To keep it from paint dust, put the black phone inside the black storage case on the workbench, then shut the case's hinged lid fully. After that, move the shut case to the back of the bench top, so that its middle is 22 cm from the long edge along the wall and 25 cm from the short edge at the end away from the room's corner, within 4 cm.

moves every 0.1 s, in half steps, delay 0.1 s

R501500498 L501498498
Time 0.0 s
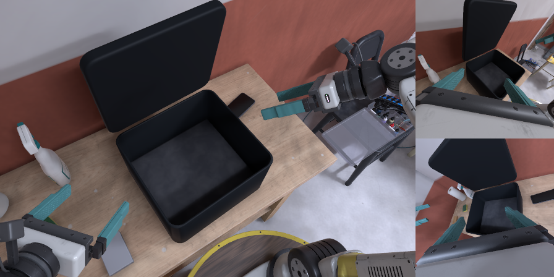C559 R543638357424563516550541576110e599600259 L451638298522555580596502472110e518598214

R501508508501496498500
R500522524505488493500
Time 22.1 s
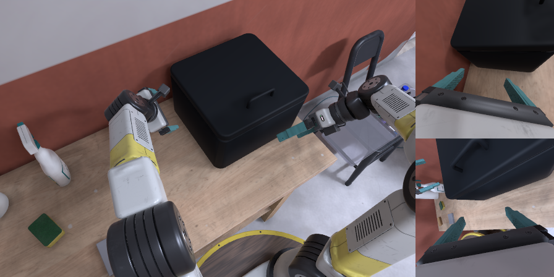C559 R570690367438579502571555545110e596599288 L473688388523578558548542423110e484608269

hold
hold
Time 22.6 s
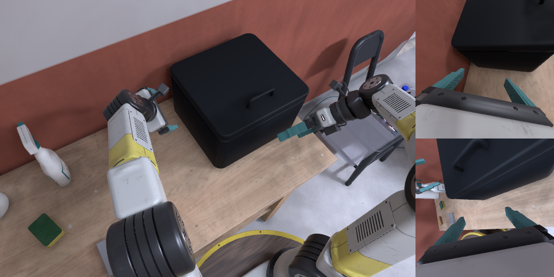C559 R570690367438579502571555545110e597599287 L473688388523579557548542423110e484608269

hold
R498498496 L498498496
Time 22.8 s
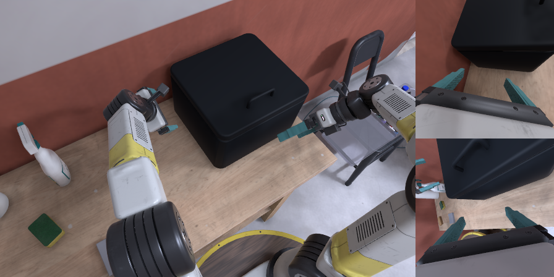C559 R570690367438579501571555545110e597599287 L473688388523579557548542423110e484608269

hold
L500498497
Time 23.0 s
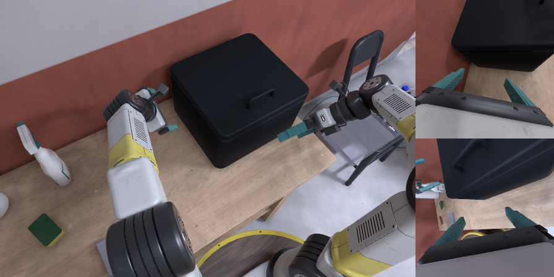C559 R570690367438579501571555545110e597599287 L473688388523578558548542423110e484608269

hold
hold
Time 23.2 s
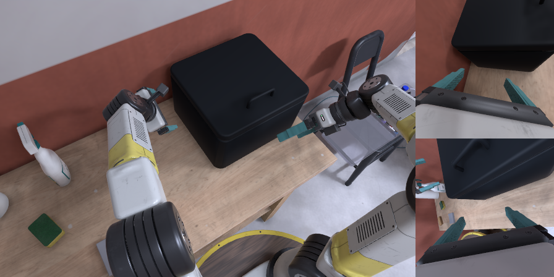C559 R570690367438579501571555545110e597599287 L473688388523578558548542423110e484608269

hold
hold
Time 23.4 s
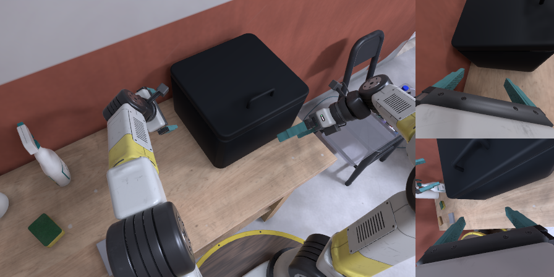C559 R570690367438579501571555545110e597599287 L473688388523578558548542423110e484608269

hold
hold
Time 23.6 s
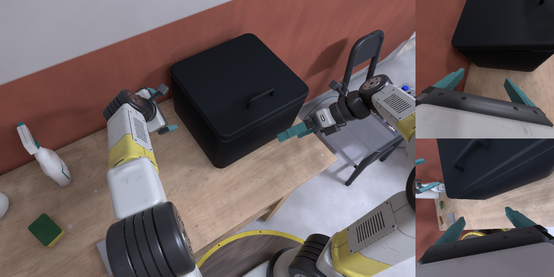C559 R570690367438579501571555545110e597599287 L473688388523578558548542423110e484608269

hold
hold
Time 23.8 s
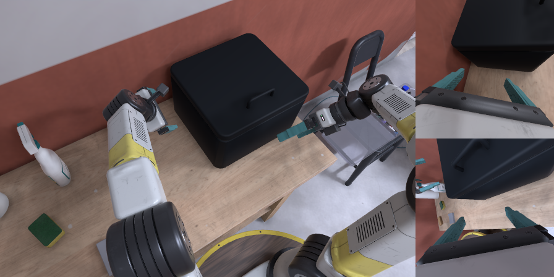C559 R570690367438579501571555545110e597599287 L473688388523578558548542423110e484608269

done
